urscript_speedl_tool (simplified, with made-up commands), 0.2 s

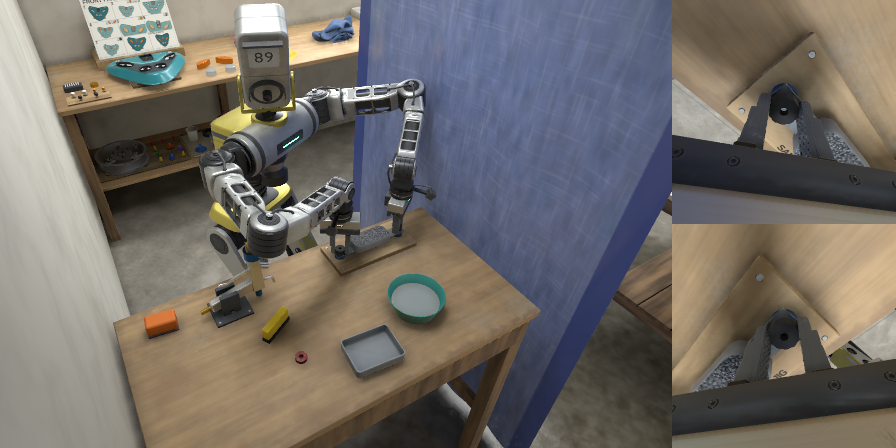R 17 934 1013, 0 100 0, -100 0 6, 29. L 195 934 1115, 0 100 0, -39 0 -92, 28. Base. Camera 1801, 0 64 77, 100 -1 0

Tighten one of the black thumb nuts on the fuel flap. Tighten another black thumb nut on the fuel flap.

right: speedl(in_tool([0.001, 0.002, 0.000, 0.00, 0.00, 0.02]), a=5)
right: rq_move(153)
left: speedl(in_tool([-0.004, 0.001, 0.000, 0.04, 0.01, 0.02]), a=5)
left: rq_move(152)
set_base([0.000, 0.000, 0.00])
